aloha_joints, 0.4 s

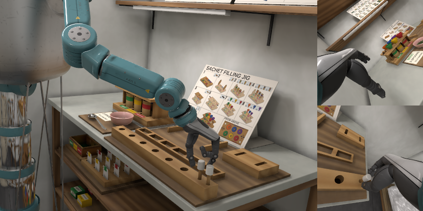R joints -47 18 73 64 70 -38 -27, -128 -716 99, 1 0 -100, 35 -94 0, 19, tips 15 23 125, 15 71 126, 6 43 74. L joints 17 31 -28 97 81 -41 -50, 464 101 231, 27 -44 -86, -45 73 -51, 96, tips 15 12 123, 21 -106 124, 4 -106 125. Torso joints 524. Base. Camera -1029 -821 495, 93 25 -26, 28 -96 7
[0.297, 0.549, -0.491, 1.697, 1.413, -0.721, -0.876, 1.00, 0.015, 0.012, 0.123, 0.021, -0.106, 0.124, 0.004, -0.106, 0.125, -0.813, 0.316, 1.281, 1.114, 1.222, -0.666, -0.463, 0.20, 0.015, 0.023, 0.125, 0.015, 0.071, 0.126, 0.006, 0.043, 0.074, 0.524, 0.000, 0.000, 0.000]

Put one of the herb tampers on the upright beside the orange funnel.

[0.297, 0.549, -0.491, 1.697, 1.413, -0.720, -0.876, 1.00, 0.015, 0.012, 0.123, 0.021, -0.106, 0.124, 0.004, -0.106, 0.125, -0.813, 0.316, 1.280, 1.115, 1.219, -0.665, -0.461, 0.11, 0.015, 0.029, 0.125, 0.015, 0.065, 0.126, 0.006, 0.043, 0.074, 0.524, 0.000, 0.000, 0.000]
